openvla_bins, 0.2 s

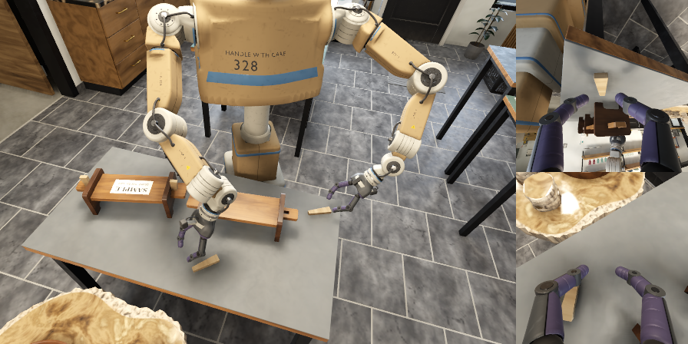R -220 240 886, -51 79 34, -61 -61 51, 40, tips 0 -28 146, 0 28 146. L 269 110 1037, -70 57 43, 19 73 -66, 39, tips 0 28 146, 0 -28 147. Base. Camera 872, 5 -68 -73

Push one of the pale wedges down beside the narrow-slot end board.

136 128 128 130 135 128 80 128 128 128 128 128 128 128 128 128 128 128 128 81 128 128 128 128 128 128 128 128 128
